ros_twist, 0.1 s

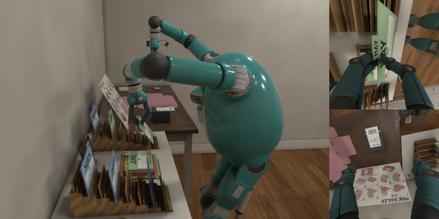R 386 -343 367, 1 0 -100, 0 100 0, 126, tips 0 -75 146, 12 74 147, -12 74 147. L 417 101 161, -17 -3 -98, -98 -13 18, 0, tips 0 -1 142, 12 -14 149, -12 -13 149. Base. Camera 285 1313 576, 2 -96 -28, -100 -3 1

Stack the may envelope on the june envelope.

right_twist: {linear: {x: 0.000, y: 0.000, z: 0.000}, angular: {x: 0.00, y: 0.00, z: 0.00}}
right_gripper: {position: 0.126}
right_thumb: {thumb_x: 0.000, thumb_y: 0.000, thumb_z: 0.000}
right_index: {index_x: 0.000, index_y: 0.000, index_z: 0.000}
right_middle: {middle_x: 0.000, middle_y: 0.000, middle_z: 0.000}
left_twist: {linear: {x: 0.063, y: 0.152, z: -0.008}, angular: {x: -0.10, y: 0.65, z: 0.05}}
left_gripper: {position: 0.000}
left_thumb: {thumb_x: 0.000, thumb_y: 0.000, thumb_z: 0.000}
left_index: {index_x: 0.000, index_y: 0.000, index_z: 0.000}
left_middle: {middle_x: 0.000, middle_y: 0.000, middle_z: 0.000}
cmd_vel: {linear: {x: 0.000, y: 0.000}, angular: {z: 0.00}}
